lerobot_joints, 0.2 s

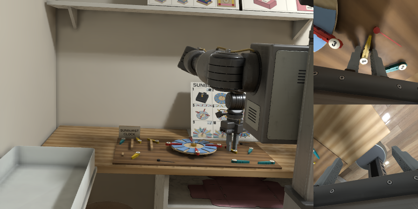R joints 134 43 -118 132 -71 25 -154, 403 -284 258, 0 0 -100, -50 -87 0, 110. L joints 92 10 -112 90 -68 2 15, 519 92 27, -1 0 -100, 41 -91 0, 23. Torso joints 711. Camera -963 526 488, 98 -6 -19, -6 -100 5
{"right_j1.pos": 133.6, "right_j2.pos": 42.7, "right_j3.pos": -118.2, "right_j4.pos": 132.2, "right_j5.pos": -71.3, "right_j6.pos": 25.2, "right_j7.pos": -154.3, "right_grip.pos": 100, "left_j1.pos": 92.0, "left_j2.pos": 10.0, "left_j3.pos": -112.2, "left_j4.pos": 90.3, "left_j5.pos": -68.2, "left_j6.pos": 2.2, "left_j7.pos": 14.6, "left_grip.pos": 21, "t1.pos": 711.2}

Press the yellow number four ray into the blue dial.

{"right_j1.pos": 133.6, "right_j2.pos": 42.7, "right_j3.pos": -118.2, "right_j4.pos": 132.1, "right_j5.pos": -71.4, "right_j6.pos": 25.2, "right_j7.pos": -154.3, "right_grip.pos": 100, "left_j1.pos": 92.0, "left_j2.pos": 10.0, "left_j3.pos": -112.2, "left_j4.pos": 90.6, "left_j5.pos": -68.2, "left_j6.pos": 1.6, "left_j7.pos": 14.9, "left_grip.pos": 7, "t1.pos": 711.2}
